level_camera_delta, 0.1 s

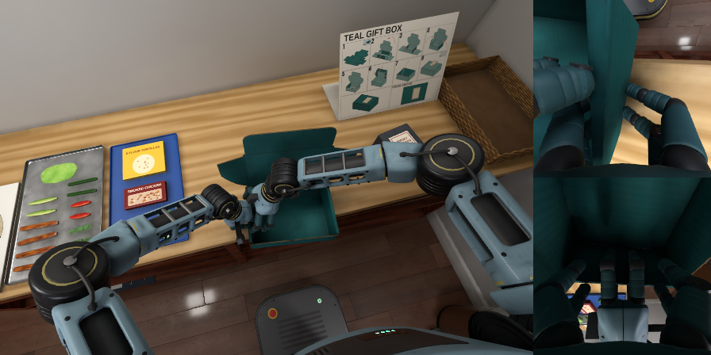R -50 729 225, -37 92 -9, 22 -1 -97, 89, tips 18 -53 131, 19 52 131, -19 53 131, -19 -53 131. L -72 792 220, 26 96 6, -94 27 -21, 5, tips 19 10 125, 19 -11 127, -19 -15 128, -19 5 129. Base. Camera 1681, -2 91 42, 100 2 0

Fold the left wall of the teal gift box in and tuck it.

R501511500500500500501t500500500i500500500m500500500r500500500 L499507499500500500495t500497499i500514493m500521489r500474483 B500500500
